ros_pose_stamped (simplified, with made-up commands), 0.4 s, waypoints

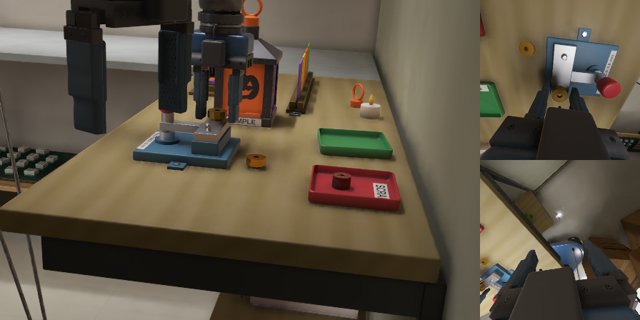R 570 -80 158, 0 0 -100, 0 -100 0, 94. L 399 286 62, 0 0 -100, -94 -35 0, 42. Camera 933 -463 280, -52 80 -31, 83 56 5
right_pose: {position: {x: 0.5698, y: -0.0796, z: 0.1575}, orientation: {x: 1.000, y: 0.000, z: 0.000, w: 0.000}}
right_gripper: {position: 0.0940}
left_pose: {position: {x: 0.3988, y: 0.2864, z: 0.0619}, orientation: {x: 0.821, y: -0.571, z: 0.000, w: 0.002}}
left_gripper: {position: 0.0417}

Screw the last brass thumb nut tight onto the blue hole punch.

right_pose: {position: {x: 0.5699, y: -0.0795, z: 0.1575}, orientation: {x: 1.000, y: 0.000, z: 0.000, w: 0.000}}
left_pose: {position: {x: 0.3990, y: 0.2864, z: 0.0661}, orientation: {x: 0.826, y: -0.563, z: 0.000, w: 0.002}}
